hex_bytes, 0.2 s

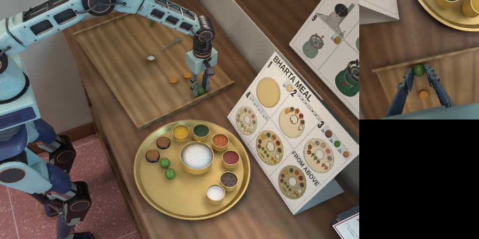R 68 1117 1025, -1 100 2, -83 0 -56, 34. Base. Camera 1151, -1 79 62, 100 1 0

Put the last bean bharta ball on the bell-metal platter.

82382171E800800800C43800800800
